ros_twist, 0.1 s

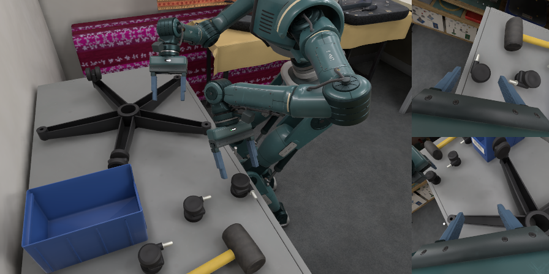R 457 231 926, 7 62 -78, 99 -12 -1, 75. L 274 483 858, -22 57 -80, 93 37 1, 85. Base. Camera 409 1008 1436, -6 -75 -66, -100 9 0

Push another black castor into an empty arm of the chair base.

right_twist: {linear: {x: 0.000, y: 0.000, z: 0.000}, angular: {x: 0.00, y: 0.00, z: 0.00}}
right_gripper: {position: 0.075}
left_twist: {linear: {x: -0.004, y: 0.023, z: -0.072}, angular: {x: -0.08, y: 0.02, z: -0.33}}
left_gripper: {position: 0.085}
cmd_vel: {linear: {x: 0.000, y: 0.000}, angular: {z: 0.00}}
